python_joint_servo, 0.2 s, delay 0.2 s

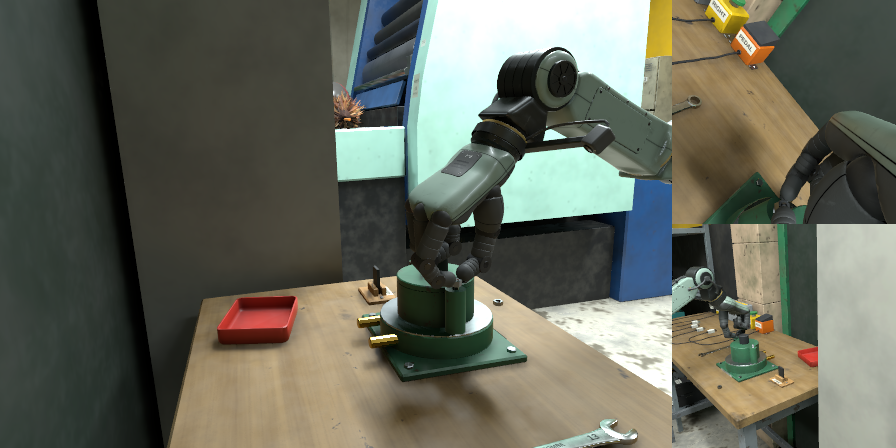R joints -14 21 94 -3 -78 -6, 690 153 918, 3 -10 -99, 95 31 0, 0, tips 22 42 129, 24 69 130, 8 54 77, -14 51 69. Torso joints 693. Camera 896 643 1110, -14 -97 -21, -99 15 -5
arm.servo_j([-0.242, 0.368, 1.633, -0.046, -1.354, -0.111])
arm.gripper.move(0.000)
arm.move_thumb(0.022, 0.042, 0.129)
arm.move_index(0.024, 0.069, 0.130)
arm.move_middle(0.008, 0.054, 0.077)
arm.move_ring(-0.014, 0.051, 0.069)
torso.move(0.693)

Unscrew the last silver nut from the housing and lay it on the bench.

arm.servo_j([-0.124, 0.424, 1.538, 0.353, -1.407, -0.731])
arm.move_thumb(0.023, 0.050, 0.126)
arm.move_index(0.025, 0.064, 0.128)
arm.move_middle(0.008, 0.054, 0.076)
arm.move_ring(-0.014, 0.052, 0.067)
